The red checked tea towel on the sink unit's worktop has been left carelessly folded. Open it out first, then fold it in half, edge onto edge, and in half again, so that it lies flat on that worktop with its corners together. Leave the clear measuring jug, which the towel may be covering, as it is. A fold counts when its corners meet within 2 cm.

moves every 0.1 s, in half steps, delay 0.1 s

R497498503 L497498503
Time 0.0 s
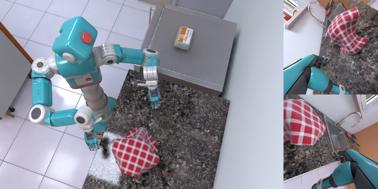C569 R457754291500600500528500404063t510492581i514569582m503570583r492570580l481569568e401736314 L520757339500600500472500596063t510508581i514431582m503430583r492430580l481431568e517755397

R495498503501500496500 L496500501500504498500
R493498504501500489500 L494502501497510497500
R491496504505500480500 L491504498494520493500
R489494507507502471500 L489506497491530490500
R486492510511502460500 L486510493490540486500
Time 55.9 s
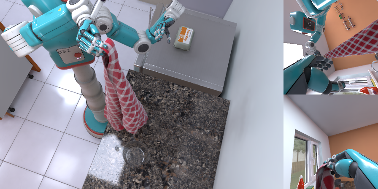C569 R483608316569514429453434441000t510535581i516533583m503527582r492528581l482530572e418636344 L527681373512518402583551520041t510494582i514444582m502444583r492443580l482442572e505715394

R485514495476534553500e503488524
R486516497476534553500e508494516
R488518496476534553500
R488516496476534553500e511506503
R488516496478532552500e510510494
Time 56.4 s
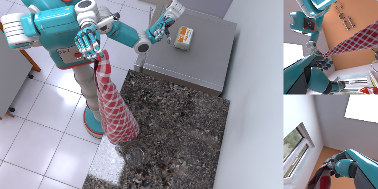C569 R480612314535521409478407470000t510536580i516533583m503527582r492528581l482530572e419634348 L527681373512518402583551520041t510494582i514444582m502444583r492443580l482442572e505715394

R489516497479528546500e511514488
R489514497482524539500e510514486
R490510499487518529500t507529475e509510492
R491504501490512518500
R492502503494506509500
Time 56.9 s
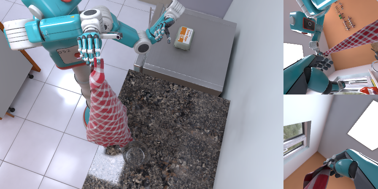C569 R478615312510515402505401485000t510537580i516533583m503527582r492528581l482530572e420636345 L527681373512518402583551520041t510494582i514444582m502444583r492443580l482442572e505715394

hold
hold
hold
hold
hold
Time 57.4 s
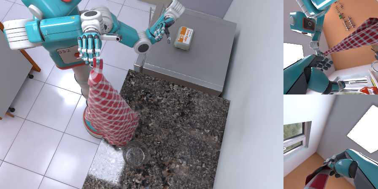C569 R478615313509514401506401487000t510537580i516533583m503527582r492528581l482530572e419636345 L527681373512518402583551520041t510494582i514444582m502444583r492443580l482442572e505715394

R496500500
hold
hold
hold
hold
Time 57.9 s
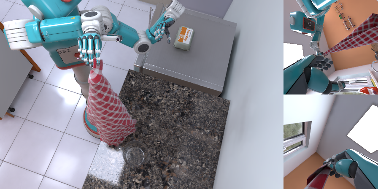C569 R478616312509514401505401487000t510537580i516533583m503527582r492528581l482530572e419636345 L527681373512518402583551520041t510494582i514444582m502444583r492443580l482442572e505715394

hold
hold
hold
hold
hold
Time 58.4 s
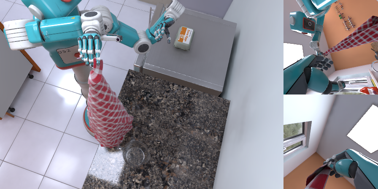C569 R478616312509514401505401486000t510537580i516533583m503527582r492528581l482530572e419636345 L527681373512518402583551520041t510494582i514444582m502444583r492443580l482442572e505715394

hold
hold
hold
hold
hold
